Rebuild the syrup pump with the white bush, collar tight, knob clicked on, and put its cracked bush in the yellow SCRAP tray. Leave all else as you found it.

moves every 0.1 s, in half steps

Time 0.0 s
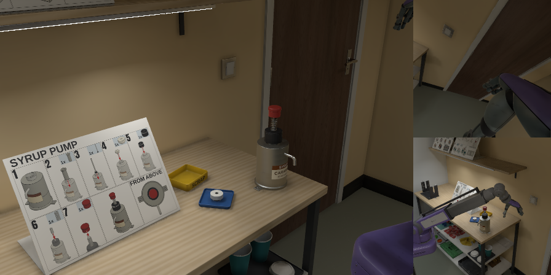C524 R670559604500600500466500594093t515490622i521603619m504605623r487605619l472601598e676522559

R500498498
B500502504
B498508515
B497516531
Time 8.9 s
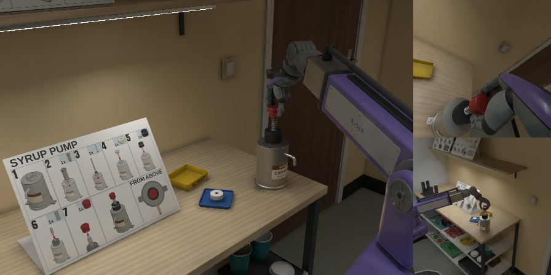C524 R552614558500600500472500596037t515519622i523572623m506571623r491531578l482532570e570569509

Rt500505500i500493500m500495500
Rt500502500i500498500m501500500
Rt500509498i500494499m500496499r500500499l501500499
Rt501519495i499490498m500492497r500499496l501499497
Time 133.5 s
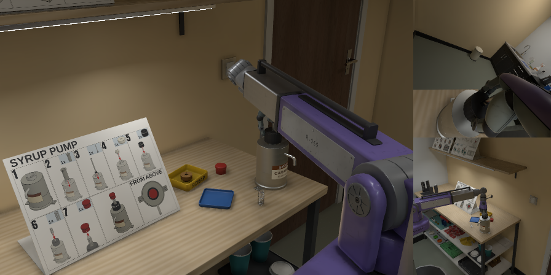C524 R552633559500600500600500503050t511515622i524579623m507581623r492528565l483531557e533584530

R502498496500498500500t500499500i500501500m500501500r500500501l499500500
R502498496500496500500r499500500l500500501
R502498498500496500500t500500499i500501500m500501500r500500499l500500501
R502498498500496500500i500501500m500501500r500500499l501500500
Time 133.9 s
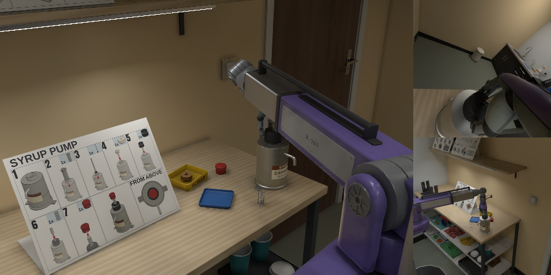C524 R552633559500600500600500506055t511512622i525581623m507582623r492528565l483531557e533584529

Rt500497500i500504500m500504500
R500498498500496500500t502493500i500507500m499507500r500500503l500500502
R500492500500492500500t503492500i499508500m499507500r500501506l500500509
R500474500500478500500t503497500i499504500m499503500l500500507
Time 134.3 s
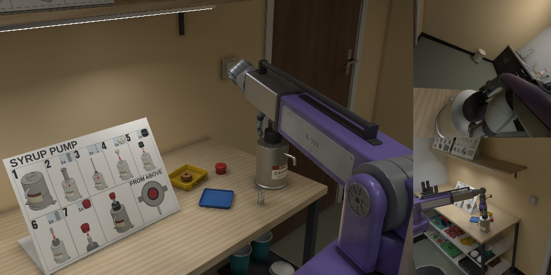C524 R552632559500600500599500511069t513505622i524588623m507589623r492529570l483531561e533584528

R502452498500464500500t502501500r499503506l499501509
R502432498500452500500i500499500m500499499r499502505
R502422498500446500500t501502500r499502504l500501506
R502418498500444500500i500499500r500501503
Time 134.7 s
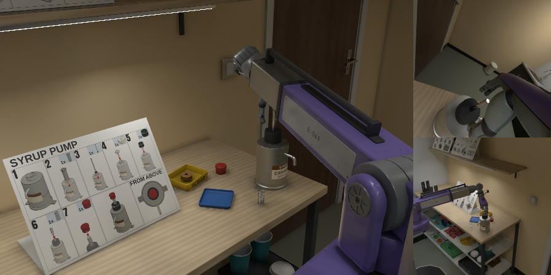C524 R552619559500600499590500543066t515507622i524588623m506588623r491531576l482532568e536574521

R502424496502448500500r500500502l500501502
R502436494502462500500l500501502
R502456486500478500500
R506488470
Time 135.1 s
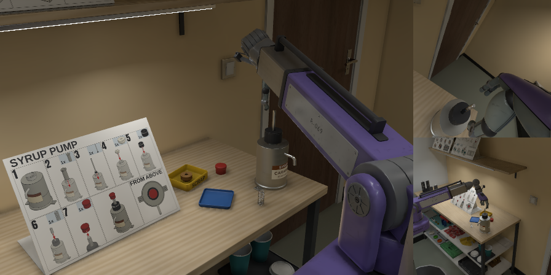C524 R552608557500600500578500563065t515508622i524587623m506588623r491531578l482532570e540564514

R508522448500502502500
R508556426
R503580414500506500500
R489596408500506500500
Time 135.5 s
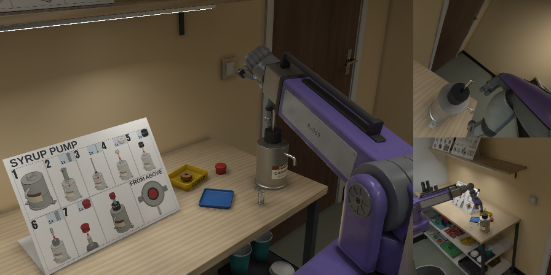C524 R553620542500600500580500560065t515508622i524587623m506588623r491531578l482532570e542572501

R471600414500508500500
R450602420500508500500
R440602432498506500500
R446600448498506500500
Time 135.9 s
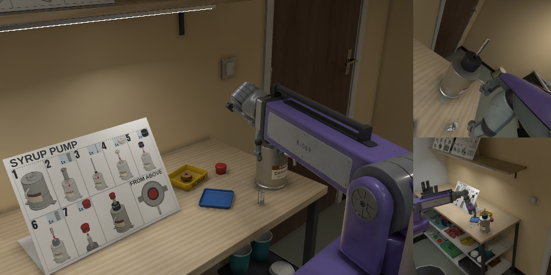C524 R543640527500600501583499557065t515508622i524587623m506588623r491531578l482532570e535589487

R462594466
R480574482498504502500
R492548492
R500522498
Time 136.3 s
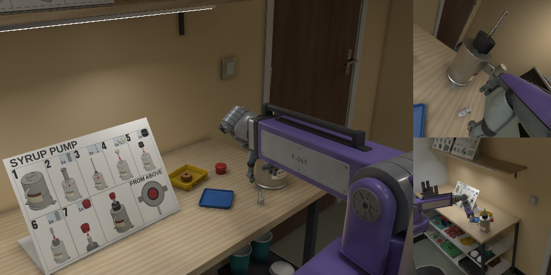C524 R539654524500600500584500555065t515508622i524587623m506588622r491531578l482532570e531601484

R502506500500500500500
hold
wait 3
R500518498t500502500i500498500m500497500
R498538498t500506500i500494500m500494500
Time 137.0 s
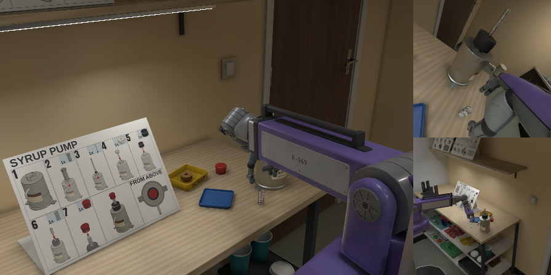C524 R539655524500600500584500555064t515508622i524587623m506588623r491531578l482532570e531603484

R498554498t500509500i500491500m500491500
R500556500t500510500i500490500m500490500
R500554498t500508500i500494500m500490500
R502548498t500505500i500496500m500496500
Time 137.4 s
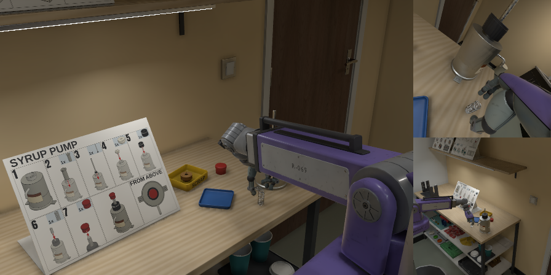C524 R539667524500600500584500555043t515518622i524576623m506576623r491531578l482532570e530612484

R500538500t500504500i500496500m500497500
R502526500t500502498i499494499m500496499r500500498l501500500
R500512500t500495500i500498500m500499500r500500499
Rt500497500l500500501
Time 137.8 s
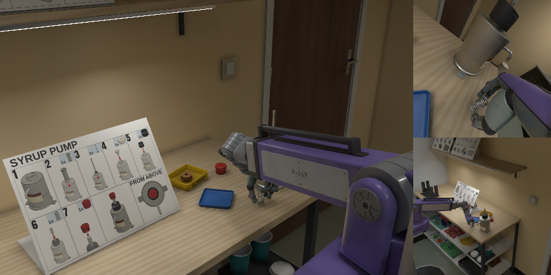C524 R539673523500600500584500555036t515521621i523571623m506572622r491532578l482532570e530617484

Rt500501501m500501501l500500501
Rt501512498i500496499m500496499r500499499l501500500
R502500500t502524494i499489498m499489497r500499496l501499497
Rt500501500i500501500m500500501r500499500l500500501
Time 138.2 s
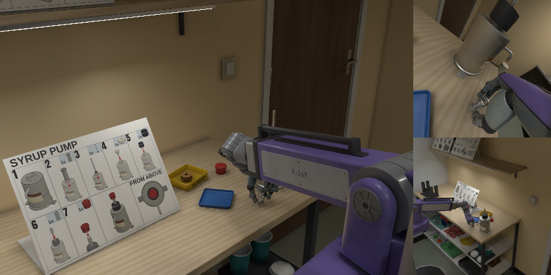C524 R539673524500600500584500555024t516530620i523568622m506568622r491531577l482532569e530617484

Rt499493502m500504501r500500501
Rt499487503l500501502
R502500500t499494501
Rt500498500
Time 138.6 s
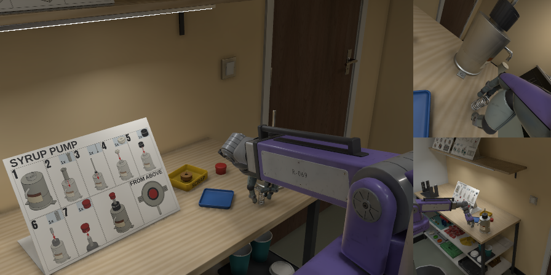C524 R539673524500600500584500555035t515522622i524573623m506572623r491531578l481532570e530617484

hold
R502498500
hold
Rt500504500i500497500m500497500
Rt500505500i500496500m500496500
Ri500496500m500496500
Rt500504500i500496500m500496500
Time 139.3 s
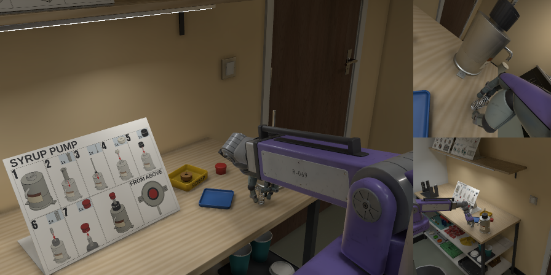C524 R539673524500600500584500555027t515527622i524569623m506569623r491531578l481532570e530617484

Rt500503500i500496500m500496500
Rt500503500i500496500m500496500
Rt500504500i500496500m500496500
Ri500496499m500496500
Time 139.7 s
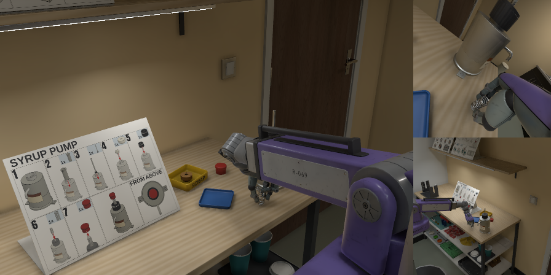C524 R539673524500600500584500555019t515530622i524564623m506564623r491531578l481532570e530617484

Rt500504500i500495499m500496500
Rt500501500i500498500m500496500
Rt500499500i500502500m500496500
Rm500495500
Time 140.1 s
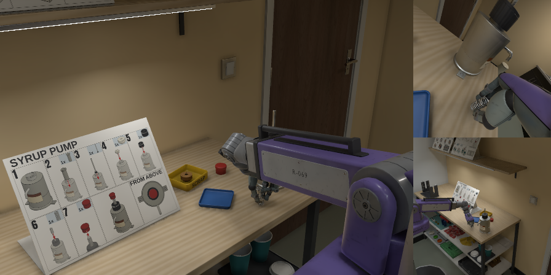C524 R539673524500600500584500555015t515531622i524563623m506560623r491531578l481532570e530617484

Rt500507498i499499499m500499499r500500499
Rt501513496i499494499m500497498r500499496l501500497
Rt502517494i499492498m500495497l502499496
Rt502514495i499490498r500499496
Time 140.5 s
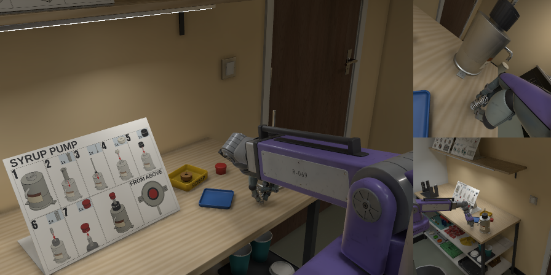C524 R539673524500600500584500555010t515535621i524564623m506557622r492530576l482532568e530617484

R500490500t502512496r500499496l502500496
R500474500r500499496l502500496
R500454500500498500500m500497499r500499496
R500440500500492500500r500499496l501499496
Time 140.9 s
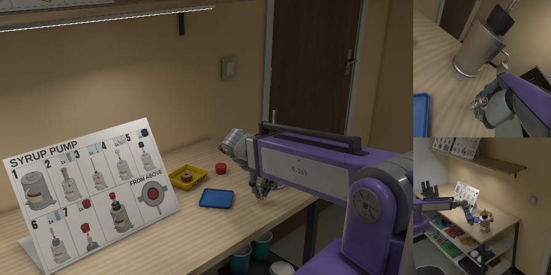C524 R539668524500600500584500555009t515535621i524563623m506556621r492529572l484531563e530613484

R494424506500480500500
R484408518500470500500r500499496l500499497
R468398532500462500500r500499496l500500498
R452398546500460500500
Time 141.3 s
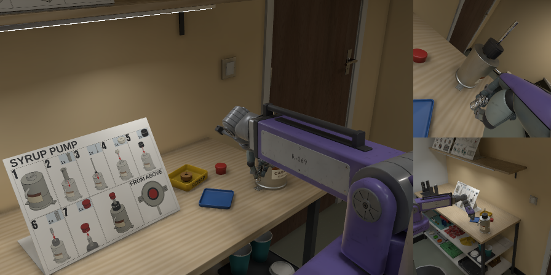C524 R536651527500600500572500569009t515535621i524563623m506556622r492528568l484530559e531599483

R440400556500456500500r500500496l500501498
R438402562502456500500
R448400566502452502500
R470400566502450502500
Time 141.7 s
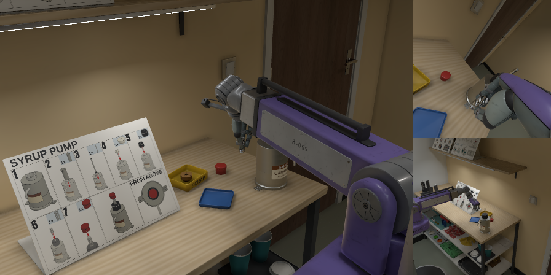C524 R525634537501600500552500585009t515535621i524563623m507556622r492528565l483531557e526583491

R504402564500446502500t503513496r500501498
R538406562502446500500
R570414556502448502500
R594426549502452502500
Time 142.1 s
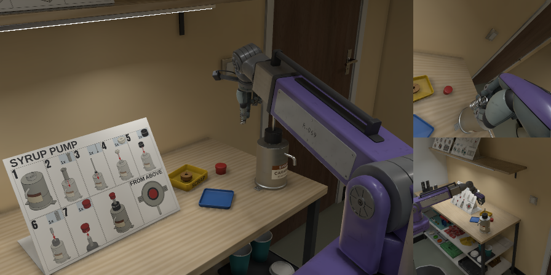C524 R527615549501600500519500598009t515535622i524563623m507556622r492529564l483531556e538568500

R602440541500458502500
R598450533502464500500
R580462522502472500500
R558474514502480500500
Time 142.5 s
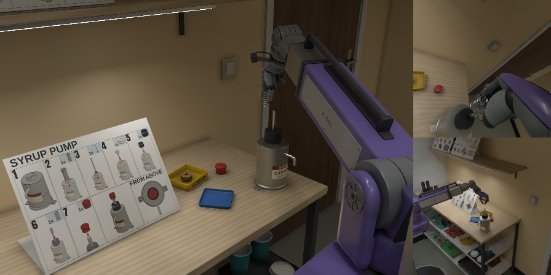C524 R546603557500600500491500600009t515535622i524563623m507556622r492529564l483531556e559560507

R534484508500488500500
R516492504
hold
Rt503514495m499498499
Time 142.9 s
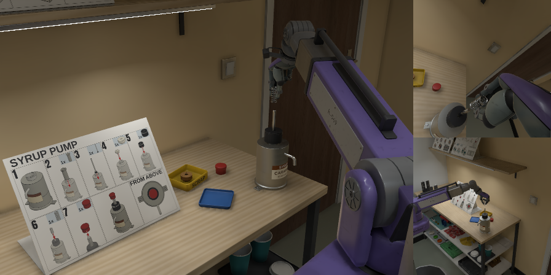C524 R552601559500600500483500599009t515535622i524563623m506556622r492529564l483531556e564558508

hold
hold
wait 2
R498498498
hold
